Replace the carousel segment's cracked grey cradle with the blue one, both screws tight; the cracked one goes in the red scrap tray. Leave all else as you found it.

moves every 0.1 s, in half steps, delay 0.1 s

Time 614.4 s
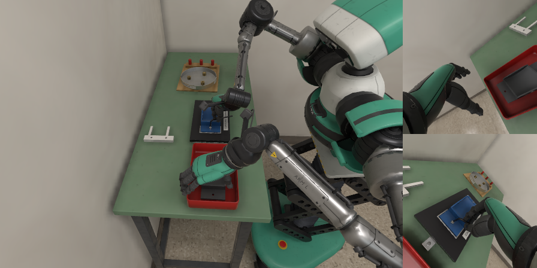C544 R517653425496599512468487594000t514537624i524552625m506553625r490543556l478542551e551574468 L506631335500600500600500493096t515510624i521398625m504396625r488396621l472398604e588603272

R489494523501398502500e548472590
R484494521499386503500e563484612
R482494518498384501500e577502627
R478494510500384500500e581540634
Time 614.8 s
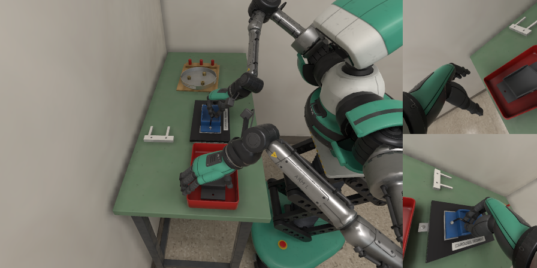C544 R514652429490599506412488547000t514537624i524552625m506553625r490543556l478542551e561570485 L507631335500600500600500493096t515510624i521398625m504396625r488396621l472398604e588603272

R477492507501386502500e583556620
R478494504499398503500e572544585
R481496498497412504500e550524549
R484498494498422501500
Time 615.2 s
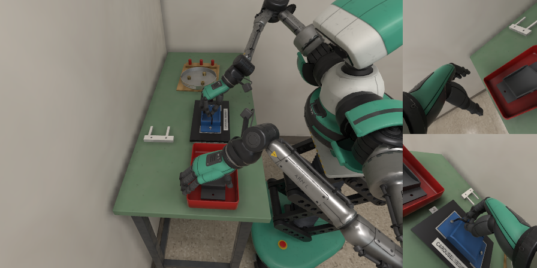C544 R510652430489599498405488470000t514537624i524552625m506553625r490543556l478542551e577578508 L507631335500600500600500493096t515510624i521398625m504396625r488396621l472398604e588603272

R486498494498434501500
R486498494496442502500t502516494m500493496e500512504
R486498494498446501500e490544512
R488498493498446501500e482570513
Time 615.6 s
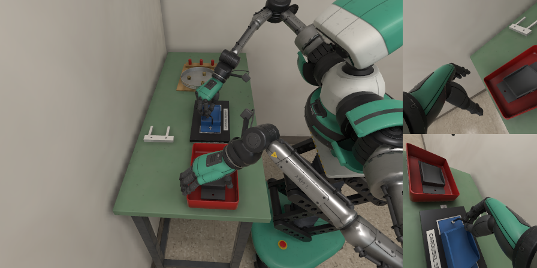C544 R507652428491599492430488429000t515537624i524552625m506553625r490543556l478542551e580579511 L507631335500600500600500493096t515510624i521398625m504396625r488396621l472398604e588603272

R491498491500438500500e474580506 Le502502499
R492500488500428500500e461588492
R493498486498420501500e449568473
R498502481498408501500
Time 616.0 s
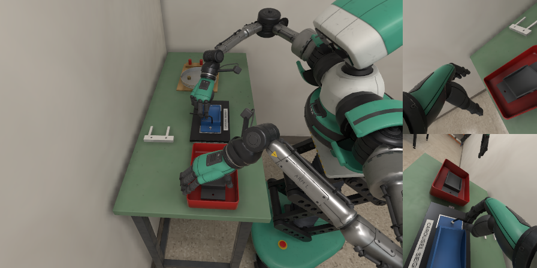C544 R505651426496599489471488405000t515538624i524552625m507553625r490543556l478542551e574595512 L507631335500600500600500493096t515510624i521398625m504396625r488396621l472398604e588603272

R500500473498394501500
R508500471500386500500e413520402
R513500472501382502500e418508386
R517500476501382502500e430500378
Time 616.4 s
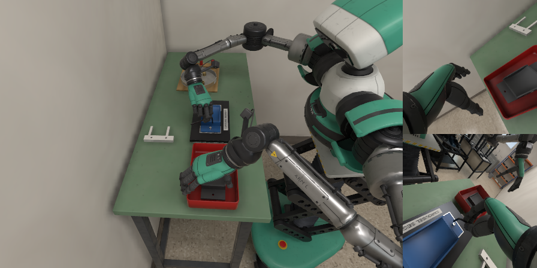C544 R507651420507599488557487419000t515538624i524552625m507553625r490543556l478542551e554604491 L506631335500600500600500493096t515510624i521398625m504396625r488396621l472398604e588603272

R524502480503384501500e443490379
R523500487503406501500e466486407
R514500493504436503500e478490437
R506498499504466503500
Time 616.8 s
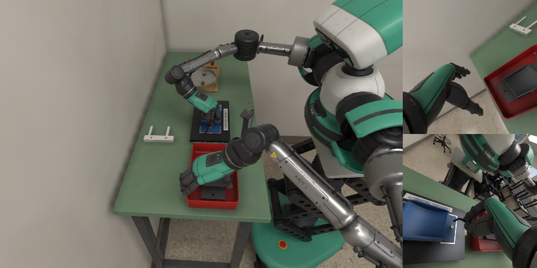C544 R511651417513599494594486469000t515538624i524552625m507553625r490543556l478542551e546603475 L507631335500600500600500493096t515510624i521398625m504396625r488396621l472398604e588603272

R503500501
R501500502503498501500
hold
hold
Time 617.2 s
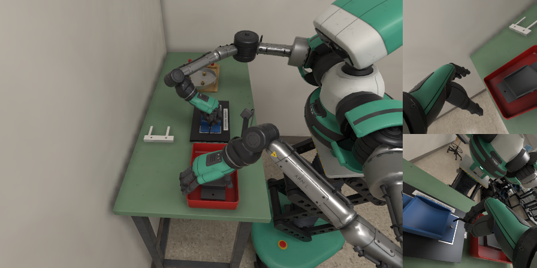C544 R512652417512599496597487478000t515538624i524552625m507553625r490543556l478542551e545602471 L507631335500600500600500493096t515510624i521398625m504396625r488396621l472398604e588603272

hold
Rt503516495i497492497
hold
hold
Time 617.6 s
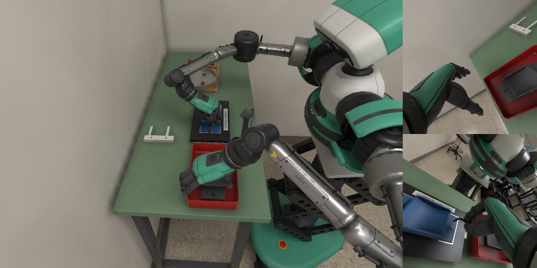C544 R512652417512599497597487478000t515538624i524552626m507553625r490543556l478542551e545602471 L507631335500600500600500493096t515510624i521398625m504396625r488396621l472398604e588603272

R495508498498504505500
R489516496494508510500
R489516496495508509500
R495508498496504506500
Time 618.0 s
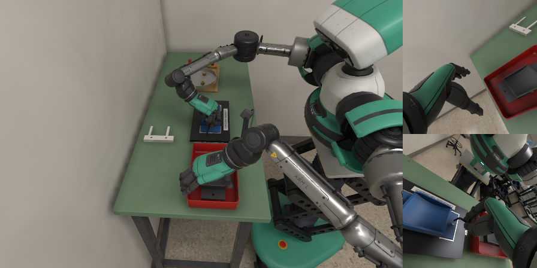C544 R510654416508600494596491475000t516538624i523553626m507553625r490543556l478542551e546602472 L507631335500600500600500493096t515510624i521398625m504396625r488396621l472398604e588603272

R499502498
hold
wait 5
R500502500
R501504497
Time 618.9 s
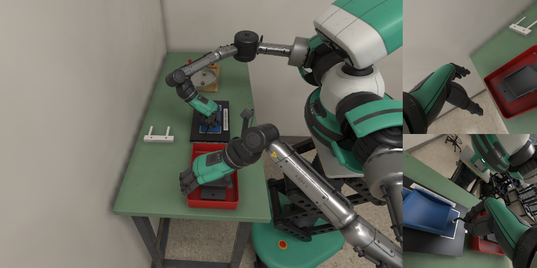C544 R509655416506600493596492474000t516538624i523553626m507553625r490543556l478542551e546603473 L507631335500600500600500493096t515510624i521398625m504396625r488396621l472398604e588603272

hold
R502502499
R503502501500494500500
R503502501500492500500t502516494m499493497
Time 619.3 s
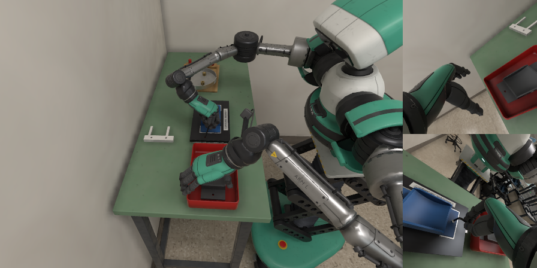C544 R510655416506600493596492474000t516538624i523553626m507553625r490543556l478542551e546603473 L507631335500600500600500493096t515510624i521398625m504396625r488396621l472398604e588603272

R500500500500500500500
R498500501500508500500
R500502500500496500500
R504502500500484500500
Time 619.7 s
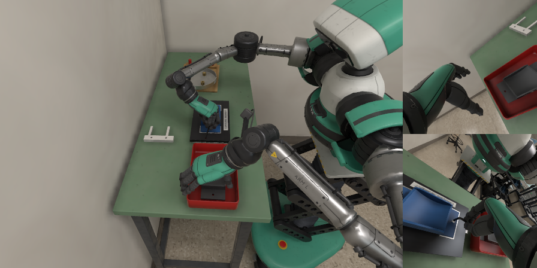C544 R510656416506600493596492475000t516538624i523553626m507554625r490543556l478542551e546604473 L507631335500600500600500493096t515510624i521398625m504396625r488396621l472398604e588603272

R502502499500498500500
R498502501500518500500e502496513
R499502503500506500500
R504500503500486500500
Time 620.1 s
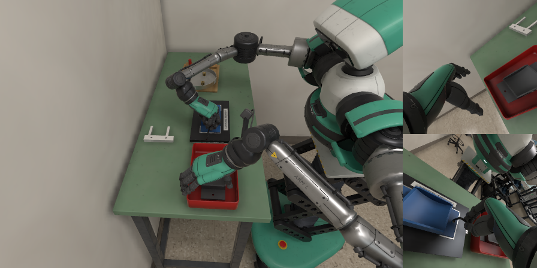C544 R510656416506600493596492474000t515538624i523553626m507554625r490543556l478542551e546604473 L507631335500600500600500493096t515510624i521398625m504396625r488396621l472398604e588603272

R502500499500492500500
R497500499500512500500
R495500503500524500500
R495500504500526500500
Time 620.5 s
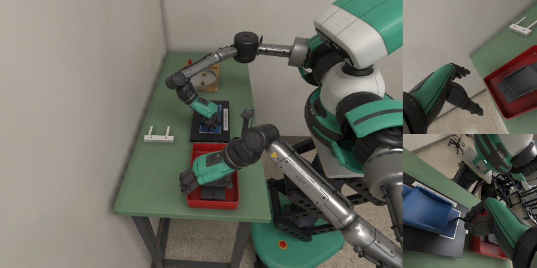C544 R510656416506600493597492475000t515538624i523553626m507554625r490543556l478542551e546604472 L507631335500600500600500493096t515510624i521398625m504396625r488396621l472398604e588603272

R496498502500516500500
hold
hold
R502500499498500501500
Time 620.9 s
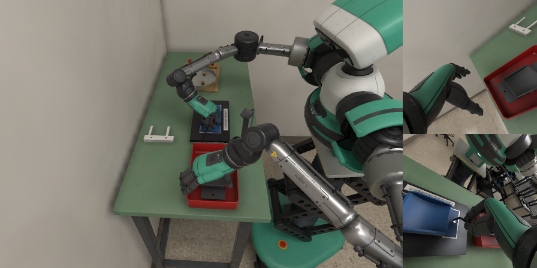C544 R509656416505600493593492464000t515538624i523553626m507554625r490543556l478542551e547604475 L507631335500600500600500493096t515510624i521398625m504396625r488396621l472398604e588603272

hold
hold
hold
R500498500
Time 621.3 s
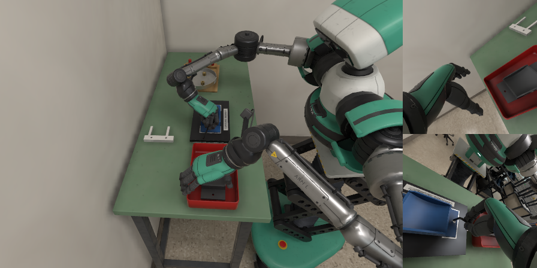C544 R509656416505600492593493464000t515538624i523553626m507554625r490543556l478542551e547604476 L507631335500600500600500493096t515510624i521398625m504396625r488396621l472398604e588603272

R500496500
R500492500
R500490500
R501488502
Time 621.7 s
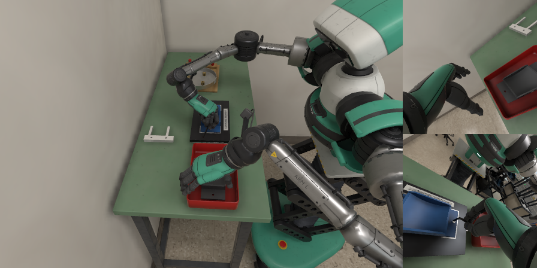C544 R509655416505600492593493464000t515538624i523553626m507554625r490543556l478542551e547604476 L507631335500600500600500493096t515510624i521398625m504396625r488396621l472398604e588603272

R504486503500498500500
R508484503500494500500e500486500
R511486504500490500500
R514490506500486500500t501516494i498492497m499492495
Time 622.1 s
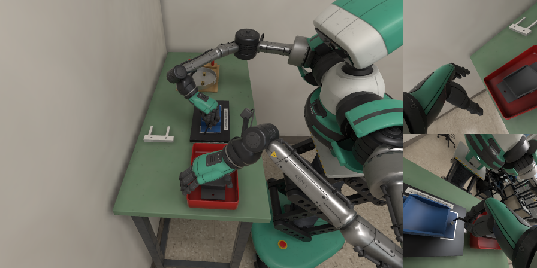C544 R510652417505600492594492467000t515538624i523553626m507554625r490543556l478542551e547602476 L507631335500600500600500493096t515510624i521398625m504396625r488396621l472398604e588603272

R512496506500488500500
R508500503500494500500
R505500502
R503500501502498499500
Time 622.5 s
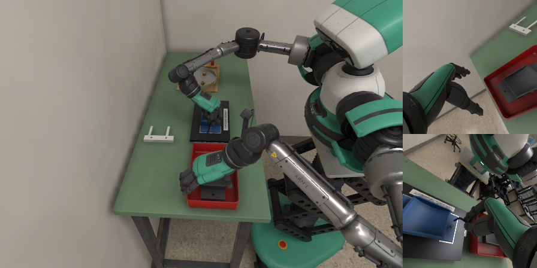C544 R512652417506600493596492473000t515538624i523553626m506553625r490543556l478542551e547601476 L507631335500600500600500493096t515510624i521398625m504396625r488396621l472398604e588603272

hold
R500500500500500500500
hold
hold
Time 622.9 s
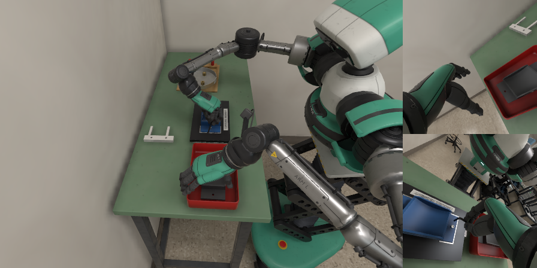C544 R512652418506600493596492474000t515538624i523553626m506553625r490543556l478542551e547601476 L507631335500600500600500493096t515510624i521398625m504396625r488396621l472398604e588603272

hold
R490510494503496501500
R481518489507492501500
R486516489506492499500
R493508495
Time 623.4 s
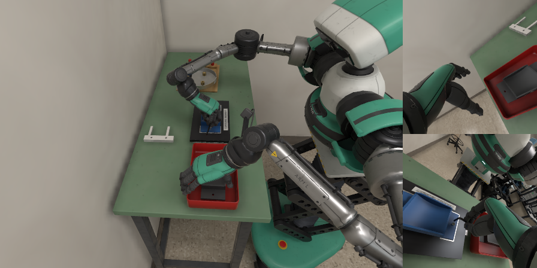C544 R510654417506600495597493476000t515538624i523553626m506553625r490543556l478542551e546602472 L507631335500600500600500493096t515510624i521398625m504396625r488396621l472398604e588603272

R497504499501498502500
hold
hold
hold
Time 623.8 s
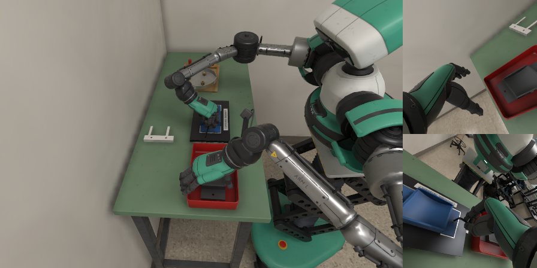C544 R509655416506600497597494478000t515538624i523553626m506553625r490543556l478542551e545603470 L507631335500600500600500493096t515510624i521398625m504396625r488396621l472398604e588603272

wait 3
R502500499
R503502496
R503502496
Rm499493497
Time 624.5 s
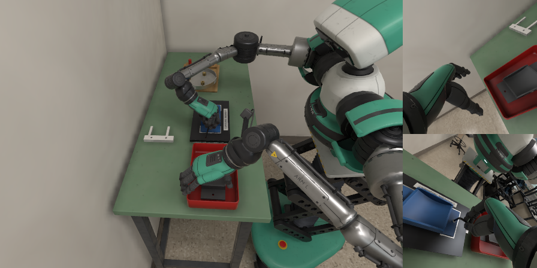C544 R509655416506600497597494478000t515538624i523553626m506553625r490543556l478542551e545603470 L507631335500600500600500493096t515510624i521398625m504396625r488396621l472398604e588603272

R502500499500494500500
R502502499500490500500
R500502500500500500500
R500502500500508500500
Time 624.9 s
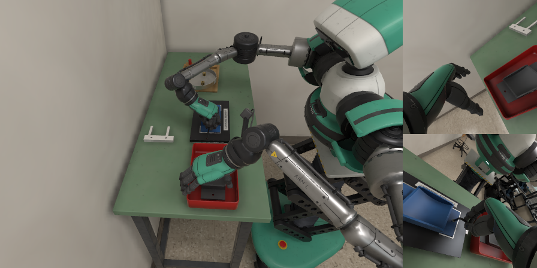C544 R510656415506600497598494482000t515539624i523553626m506554625r490543556l478542551e545603469 L507631335500600500600500493096t515510624i521398625m504396625r488396621l472398604e588603272

R503500501500496500500
R503500501500484500500
R500500500500498500500e498494496
R497502499502518499500
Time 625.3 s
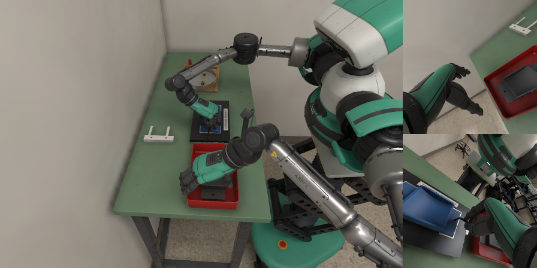C544 R510656415506600497599494485000t515539624i523553626m506554625r490543556l478542551e545603469 L507631335500600500600500493096t515510624i521398625m504396625r488396621l472398604e588603272

R500502500500506500500
R503500501500486500500
R503498501500492500500
R498500501500512500500
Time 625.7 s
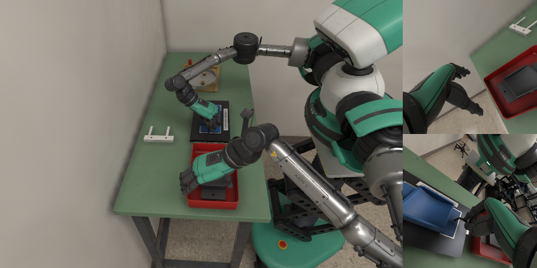C544 R510656416506600498599494484000t515539624i523553626m506554625r490543556l478542551e545603469 L507631335500600500600500493096t515510624i521398625m504396625r488396621l472398604e588603272

R495500503500524500500
R495498503500526500500
R496498502500516500500
hold
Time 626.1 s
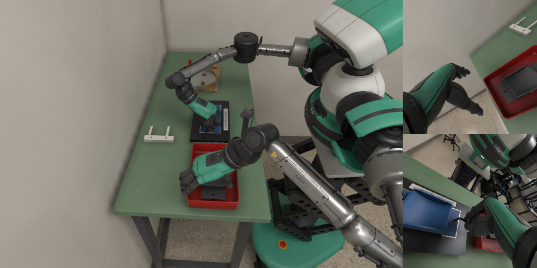C544 R509656416506600497595494469000t515539624i523553626m506554625r490543556l478542551e546604471 L507631335500600500600500493096t515510624i521398625m504396625r488396621l472398604e588603272

hold
hold
hold
R497498504500520500500e504494518
R491498504500542500500
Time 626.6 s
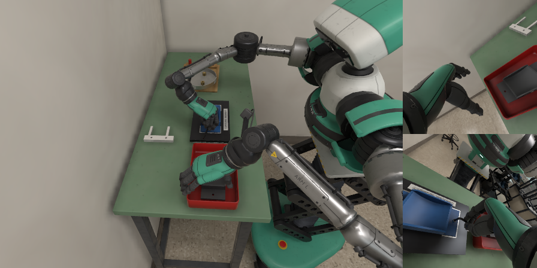C544 R509656416506600497595494469000t515539624i523553626m506554625r490543556l478542551e546604472 L507631335500600500600500493096t515510624i521398625m504396625r488396621l472398604e588603272

R486498509500566500500
R486498513499584498500e531498578
R486498518499592498500e543492588
R489498519501592497500e548494586
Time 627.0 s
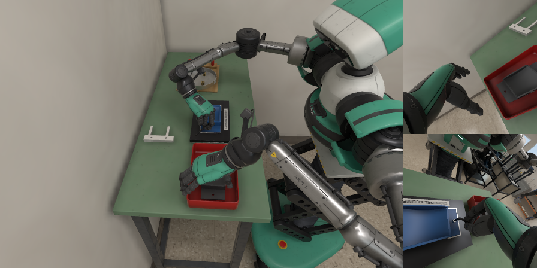C544 R506656417504600495571494430000t515539624i523553626m506554625r490543556l478542551e550603484 L506631335500600500600500493096t515510624i521398625m504396625r488396621l472398604e588603272

R493498521499592498500e557490586
R495498522499594498500e563482580
R501498524499594498500e566478572
R504500522499592498500e561468557
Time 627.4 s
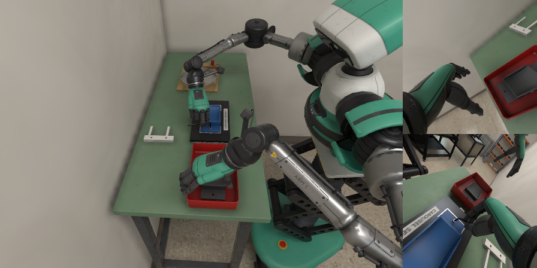C544 R504657422502600494510494401000t515539624i523553626m506554625r490543556l478542551e561601501 L506631335500600500600500493096t515510624i521398625m504396625r488396621l472398604e588603272

R508500521499584498500e554460543
R511500517499578498500e544450527
R511500514500574500500
R514500511500568500500e527472514
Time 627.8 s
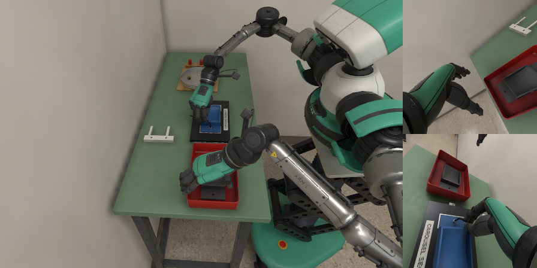C544 R505657426499600494448494415000t515539624i523553626m506554625r490543556l478542551e573592510 L507631335500600500600500493096t515510624i521398625m504396625r488396621l472398604e588603272

R516500510499566498500e517508516
R516502510499572498500e505526511 Le501504502
R518502509502582499500
R521500506503590501500
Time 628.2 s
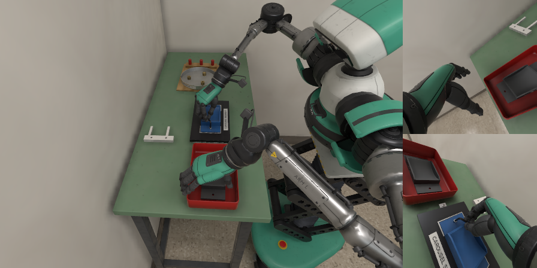C544 R508657429497600494413494452000t514539624i523554626m505553625r490543556l478542551e577592513 L507631335500600500600500493096t515510624i521398625m504396625r488396621l472398604e588604272

R521500503501592502500
R521498498501594502500e435482438
R520500495502594499500e426480425
R520500490504594498500e424476408
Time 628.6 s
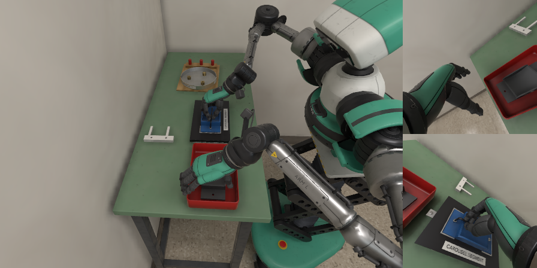C544 R512656430493600497402494517000t515539624i523554626m505554625r490543556l478542551e568591506 L507631335500600500600500493096t515510624i521398625m504396625r488396621l472398604e588604272

R519500489503594496500e431486403
R518498482504594498500e440484400
R515500481503592496500e455464393
R510498480502580499500e474450401 Le500496500
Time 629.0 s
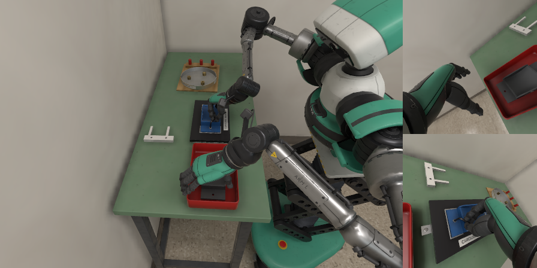C544 R516657428494600502436494576000t514539624i523553626m506554625r490543556l478542551e554587487 L507632335500600500600500493096t515510624i521398625m504396625r488396621l472398604e588604272

R507498483502562499500e486460420
R503498492502540499500e495474453
R499498498
hold
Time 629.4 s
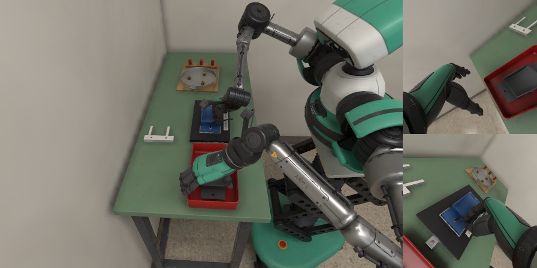C544 R517656425495600505477494597000t515539624i523553626m506554625r490543556l478542551e550579471 L507631335500600500600500493096t515510624i521398625m504396625r488396621l472398604e588603272

hold
hold
Re502492495
R498498501
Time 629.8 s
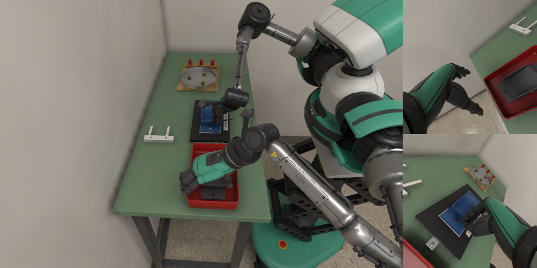C544 R518656425495600506479494597000t515539624i523553626m506554625r490543556l478542551e550578471 L507631335500600500600500493096t515510624i521398625m504396625r488396621l472398604e588604272

R499494503e506482495
R501492502e508478494
R500488500
R500490500499498498500
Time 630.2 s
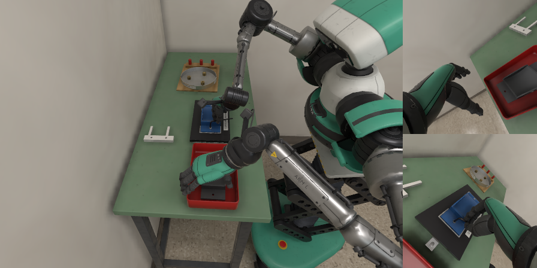C544 R517655425495600506478493597000t515539624i523553626m506554625r490543556l478542551e552575469 L507631335500600500600500493096t515510624i521398625m504396625r488396621l472398604e588603272

R500488504500480500500
R499490512500454500500
R494492519500422500500
R486494522501398502500
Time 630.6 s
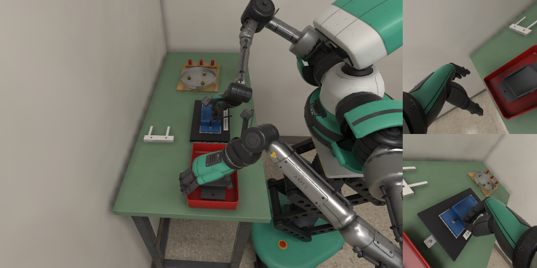C544 R517653426495600505463494593000t515539624i523553626m506554625r490543556l478542551e554573473 L506631335500600500600500493096t515510624i521398625m504396625r488396621l472398604e588603272

R484494521501386502500
R479494517499384503500e575512617
R476492510499384503500t501515494i499491496e580524610
R478492504499386503500e576534592
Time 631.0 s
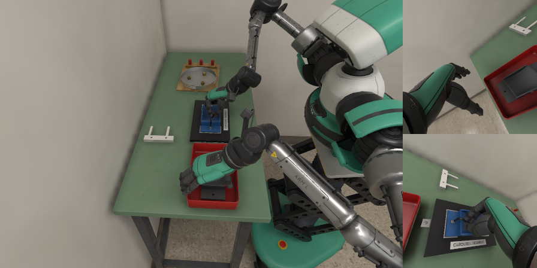C544 R513653430494600500407494537000t515539624i523553626m506554625r490543556l478542551e566573495 L507631335500600500600500493096t515510624i521398625m504396625r488396621l472398604e588603272

R480494501499400503500e560528564
R481498498498418501500
R484498494498426501500
R485498492498430501500
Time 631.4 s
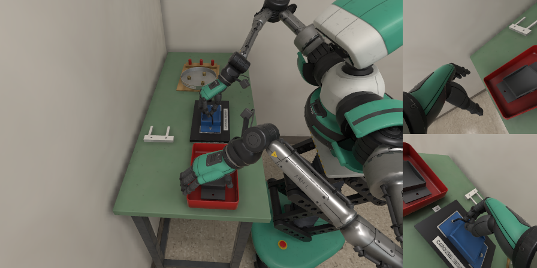C544 R509652430496600496407495465000t514538624i524552625m506554625r490543556l478542551e578578509 L507631335500600500600500493096t515510624i521398625m504396625r488396621l472398604e588603272

R485498492498434501500e493540512
R487496491498436501500e482570513
R489498492498434501500e476574505 Le502502499
R492500488498426501500
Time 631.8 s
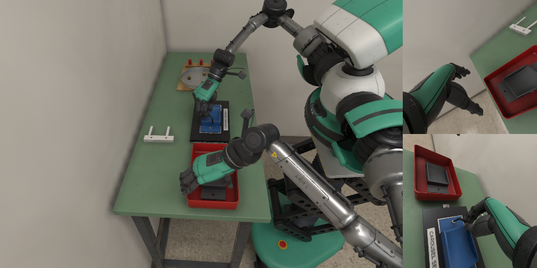C544 R507651428498600494435494424000t514538624i524552625m506554625r490543556l478542551e577586511 L507631335500600500600500493096t515510624i521398625m504396625r488396621l472398604e588603272

R494498483498420501500
R496500478500412500500
R499500474500398500500e427530433
R507502472500386500500e421520411
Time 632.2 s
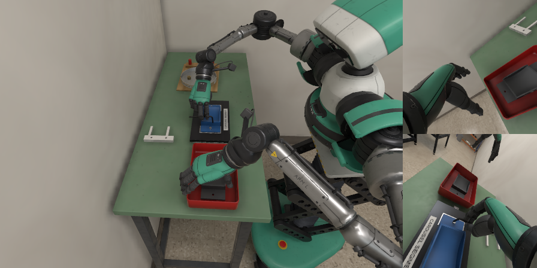C544 R505652424502600494489494401000t514538624i524552625m506554625r490543556l478542551e567597506 L507631335500600500600500493096t515510624i521398625m504396625r488396621l472398604e588604272

R513502472501384502500e424514399
R517500476501384502500e434508392
R524502480501382502500t502516494e448502392
R523500484503396501500e463496405
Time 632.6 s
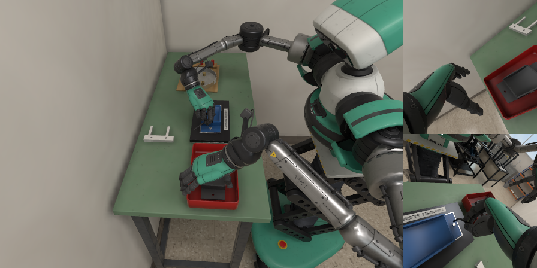C544 R508652419506600496567493426000t514538624i524552625m506554625r490543556l478542551e551601486 L507632335500600500600500493096t515510624i521398625m504396625r488396621l472398604e588604272

R518500491504424500500e478496433
R511500499503454501500e488496461
R505500502503480501500
hold
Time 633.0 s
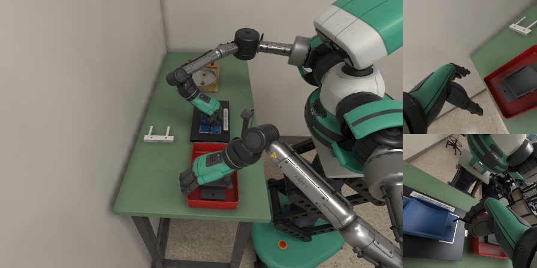C544 R512652416507600500597493476000t514538624i524552625m506554625r490543556l478542551e546600472 L507631335500600500600500493096t515510624i521398625m504396625r488396621l472398604e588604272

hold
hold
hold
hold
Rt503516494i497492497m500492496
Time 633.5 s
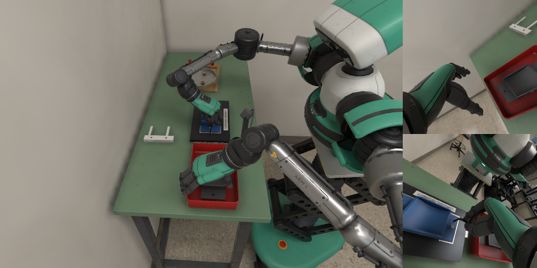C544 R512652417507600501597493478000t514538624i524552625m506554625r490543556l478542551e546600471 L507631335500600500600500493096t515510624i521398625m504396625r488396621l472398604e588603272

hold
hold
R491508500491504500500
R485518501481508498500
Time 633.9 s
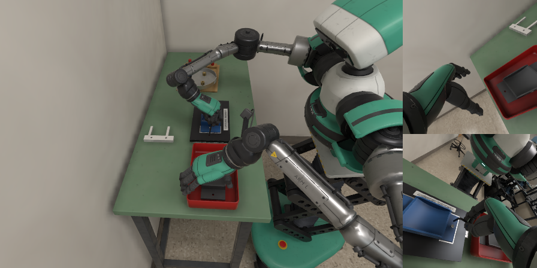C544 R512652416507600501597493477000t515538624i523553626m506554625r490543556l478542551e546600471 L507631335500600500600500493096t515510624i521398625m504396625r488396621l472398604e588603272

R486516503484508499500
R493510503489504501500
hold
hold
